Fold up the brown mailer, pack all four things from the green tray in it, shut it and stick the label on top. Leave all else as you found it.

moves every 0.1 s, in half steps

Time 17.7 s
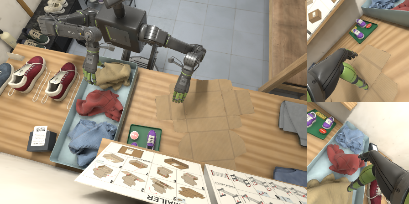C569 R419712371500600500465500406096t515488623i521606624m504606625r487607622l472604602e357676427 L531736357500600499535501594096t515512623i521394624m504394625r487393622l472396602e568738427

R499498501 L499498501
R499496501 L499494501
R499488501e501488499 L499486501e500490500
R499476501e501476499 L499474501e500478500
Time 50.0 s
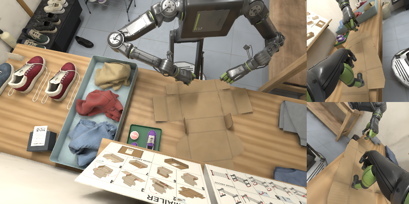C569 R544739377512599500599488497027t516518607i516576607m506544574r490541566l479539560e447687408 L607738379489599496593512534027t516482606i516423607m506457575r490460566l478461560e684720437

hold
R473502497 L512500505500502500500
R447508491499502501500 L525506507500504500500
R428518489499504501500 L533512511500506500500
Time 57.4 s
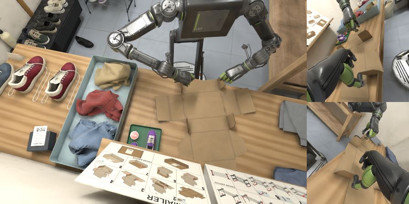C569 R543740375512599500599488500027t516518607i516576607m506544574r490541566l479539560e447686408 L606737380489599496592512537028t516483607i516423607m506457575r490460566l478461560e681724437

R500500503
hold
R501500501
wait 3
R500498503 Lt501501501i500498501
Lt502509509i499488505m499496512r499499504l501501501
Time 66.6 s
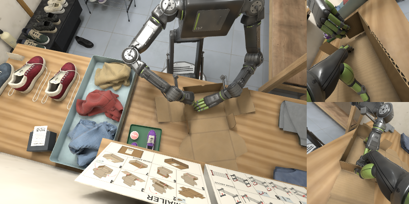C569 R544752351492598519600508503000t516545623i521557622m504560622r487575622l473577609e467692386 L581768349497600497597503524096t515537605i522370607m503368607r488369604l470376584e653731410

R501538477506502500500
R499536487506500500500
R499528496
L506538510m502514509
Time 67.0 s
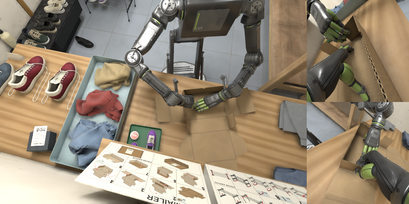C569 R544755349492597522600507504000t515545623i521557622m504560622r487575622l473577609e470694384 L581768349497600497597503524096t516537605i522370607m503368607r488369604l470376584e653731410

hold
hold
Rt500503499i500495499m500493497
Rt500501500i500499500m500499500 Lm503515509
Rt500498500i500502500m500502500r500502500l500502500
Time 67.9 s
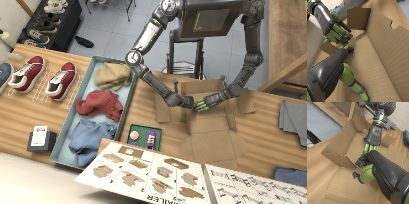C569 R544758349491597522600508503025t515529624i521570624m504570624r487585622l472586609e471695384 L581768349497600497597504525096t515537605i522370607m504369607r488369604l470376584e653732410

R506474455487500501500t500490500i500504501m500504501r500497500l500497500
R507468435483498499500r500492500l500493500
R506470422483498499500m500499500r500491500l500492500 Lt499495504m502516510
R508480413486500499500r500493500e542484469 Lm502517510
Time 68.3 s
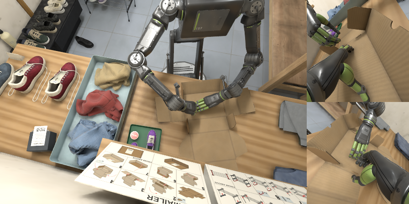C569 R545751333492599509600508503039t515520624i521574625m504574625r487577622l472579609e475692380 L581768349497600497597504525096t515537605i522370607m504369607r488369604l470376584e653732410

R507492411492500499500
R508498410494500500500
R508502410494500500500
R506504420
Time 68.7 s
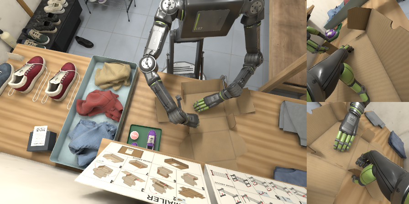C569 R547751316492599506600508503039t515520624i521574625m504574625r487575622l472577609e490691373 L581768349497600497597504525096t515537605i522370607m504369607r488369604l470376584e653732411

R504504435
R502502463 Lm502518510
hold
hold
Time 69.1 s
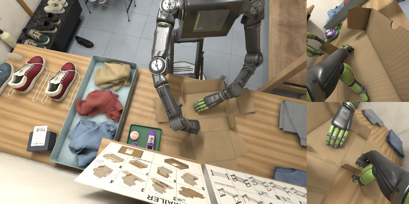C569 R548751308492600505600508503039t515520624i521574625m504574625r487575622l472577609e502690369 L581768349497600497597504525096t515537605i522370607m504369608r488369604l470376584e653732410

hold
hold
hold
R499502499
R497502497 Lm501519510
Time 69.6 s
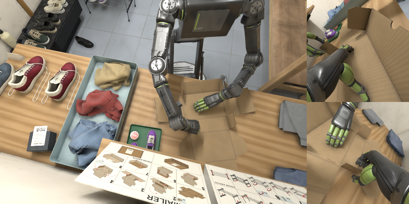C569 R547752307491600505600508503039t515520624i521574625m504574625r487575622l472577609e502690369 L581768349497600497597504525096t515537605i522370607m504369608r488369604l470376584e653732411

hold
hold
hold
Rt502514501i501494501m499494502
Rt502517500i501487498m500488496
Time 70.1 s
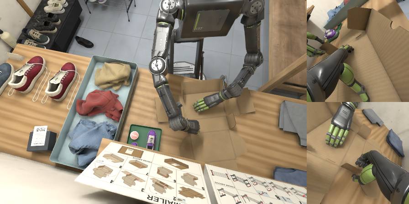C569 R547752307491600505600508503030t516526625i522571626m504571626r487575622l472577609e503690369 L581768349497600497597504525096t515537605i522370607m504369608r488369604l470376584e653732411

Rt502518499i501487498m500488496
Rt503521495i500488496m500488495 Lt499494505
Ri499488496m500490496 Lm502520510
Ri499489496m501490496
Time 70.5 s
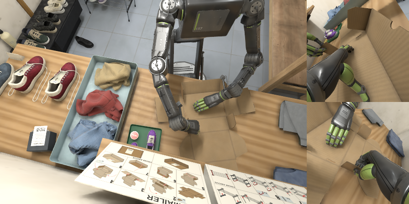C569 R547752307491600505600508503000t518543622i522558622m504559621r487575622l472577609e503690369 L581768349497600497597504525096t515537605i522370607m504369608r488369604l470376584e653732411

Rt501513495i499489495m501490494
Rt502520492i498489495m501491495
Rt502524489
Rt501524489i499489495
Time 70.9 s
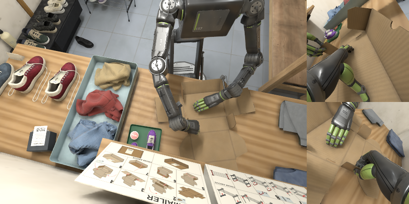C569 R547752307491600505600508503000t517543623i520555622m505557620r487575622l472577609e503690369 L581768349497600497597504525096t515537605i522370607m504369608r488369604l470376584e653732411

Rt501524488
Rt501525488
hold
R501496504499500501500 Lm502521510
R501492510497500500500
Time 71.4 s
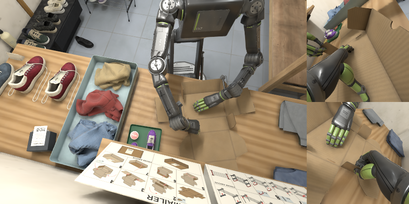C569 R548752308491599505600509503000t517544623i522556622m505558621r487575622l472577609e502690369 L581768349497600497597504525096t515537605i522370607m504369608r488369604l470376584e653732411

R498490515497500500500
R499488520496500501500
R498488528494500500500
R498486534494500500500e445494516 Lt498494505
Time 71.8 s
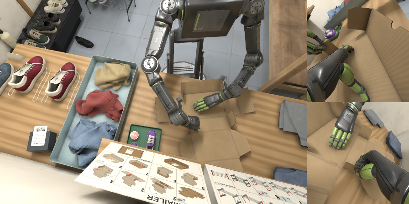C569 R547749312491600500600509503000t516544623i522556622m505558620r487575622l472577609e493690371 L581768349497600497597504525096t515537605i522370607m504369608r488369604l470376584e653732411

R496488538494500500500e445492519
R496492541494500500500
R496494544494500500500 Lm501521510
R496498544494500500500
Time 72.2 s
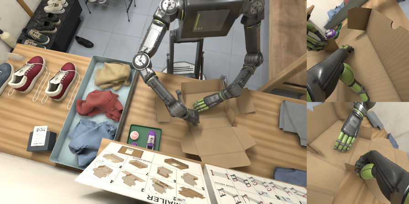C569 R547747318491599494600509503000t514544623i522556622m505558620r487575622l472577609e482689376 L581768349497600497597504525096t515537605i522370607m504369608r488369604l470376584e653732411

R496502544494500500500
R496506544494500500500
R496512544494500500500
R496516541494500500500
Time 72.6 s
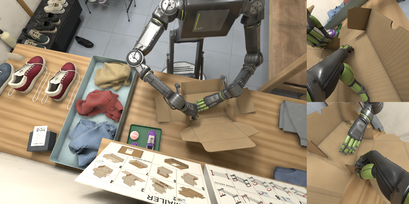C569 R546748327492599487600508502000t512544623i522556622m505557619r487575622l472577609e473690381 L581768349497600497597504525096t515537605i522370607m504369608r488369604l470376584e653732411

R495520539494500500500t504509495
R495524537496500501500t506514492
R496528535496500501500t508517491 Lm502522510
R495530531493500501500t511525487e481504517
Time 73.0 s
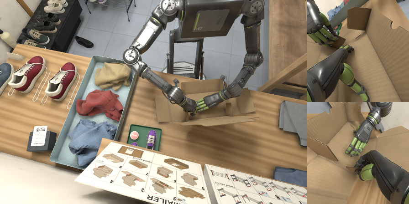C569 R546752334492598481600508501000t512542623i521553621m505555618r487575622l472577609e468691385 L581768349497600497597504525096t515537605i522370607m504369608r488369604l470376584e653732411

R494532527496500501500t512526486
R496532520497500500500t512526485
R498532513499500501500
R497528505
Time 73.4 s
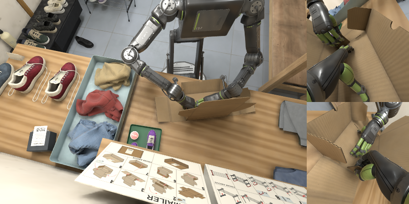C569 R546757337492597477600508501000t515544621i522555622m505556619r487575622l472577609e466692387 L581768349497600497597504525096t514537605i522370607m503369608r488369604l470376584e653732411

R496520501
hold
Lt500494505
hold
hold
R494520500
hold
Lm503523510
Lt501494505
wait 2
R494522500 L505508509
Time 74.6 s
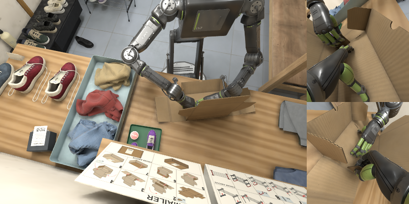C569 R546757337493597477600508501000t515544621i522555622m505556619r487575622l472577609e466693388 L581768349497600497597504525096t514537605i522370607m503369608r488369604l470376584e653732410

L502476509m504523510
L502440506m504521509
R494520500 L507412505t500503498m502511504
L514398507501500501500t500504497m498488496
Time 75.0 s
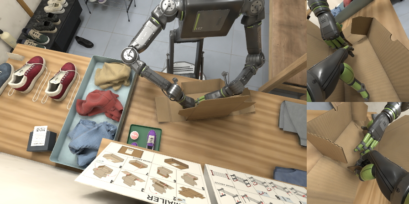C569 R546757337493597477600508501000t515544621i522555621m505556619r487575622l472577609e465693388 L581756351501600500597499524096t515532609i522370607m507392618r488369604l470376584e653728406

L528404513502500509500t500504497m497482493
L547420523500500516500m497483493
L563442535500500521500m499489494
L575468551500500527500
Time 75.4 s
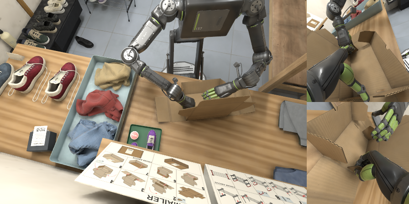C569 R546757337493597477600508501000t515544621i522555621m505556619r487575622l472577609e465693388 L590739356491600500597509524096t515536606i522370607m504373611r488369604l470376584e663725409

L581488562500500530500e570514603
L582500569499502533500
L575504570498504531500
L564504561498504528500
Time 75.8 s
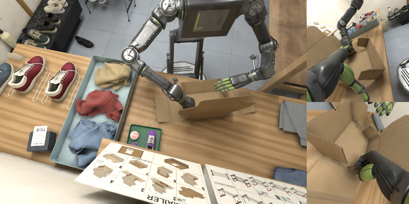C569 R546757337493597477600508501000t515543621i522555621m505556619r487575622l472577609e465693388 L607737370468595499592532522096t515536606i522370607m504370609r488369604l470376584e678726433

L552506550499504523500
L531504529501502513500
hold
hold
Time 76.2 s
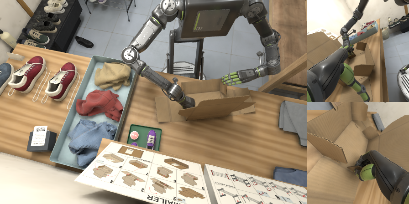C569 R546757337493597477600508501000t515543621i522555621m505556619r487575622l472577609e465693388 L614738377458591498588542521096t515536606i522370607m504370609r488369604l470376584e681725445

hold
hold
hold
L499502499
hold
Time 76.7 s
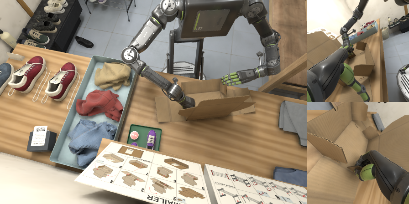C569 R546757337493597477600508501000t515543621i522555621m505556619r487575622l472577609e465693388 L614738377458591499589541521096t515536606i522370607m504370609r488369604l470376584e681725445

L497502497
hold
L499500499
hold
Lt505498502i500499500
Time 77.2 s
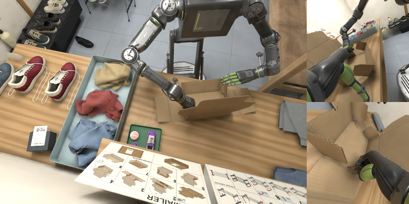C569 R546757337493597477600508501000t515543621i522555621m505556619r487575622l472577609e465693388 L614738376458591499589541521096t515536606i522370607m504370609r488369604l470376584e681725445

Lt533477510i501496498m500497500r500499500
Lt559444505i503492495m500489500r498497500l498500500
Lt561413487i504491493m500481496r497492497l495500500
Lt529398465i504491492m500482494r496491496l492501500
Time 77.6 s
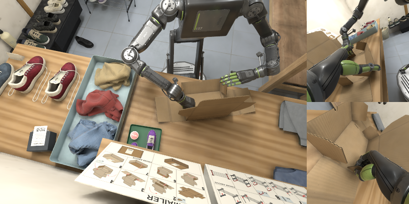C569 R546757337493597477600508501000t515543621i522555621m505556619r487575622l472577609e465693388 L614738376458591499589541521096t583468606i525361601m504353606r485363602l466376585e681725445

Lt485412462m500492496r497491494l492500499
Lt471446475m500498499l495500499
Lt475477491m500499499r499497498
Lt488493498i500499500
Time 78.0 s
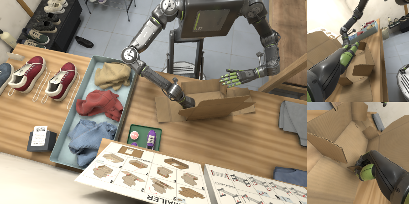C569 R546757337493597477600508501000t515543621i522555621m505556619r487575622l472577609e465693388 L614738376458591499589541521030t559397574i527357597m504348603r483355597l461379588e681725445

L496516496498500504500
L492546491495498512500
L488566489492498515500
L489570491493498514500
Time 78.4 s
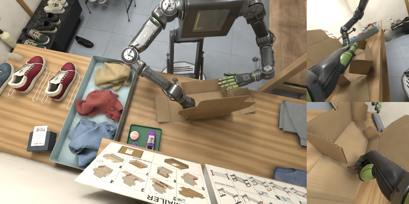C569 R546757337493597477600508501000t515543621i522555621m505556619r487575622l472577609e465693388 L612748375451587495585549520030t556396574i527356597m504347602r483355598l460379588e677730448

L493558493497500508500
L498542494
L499526487
L500518476
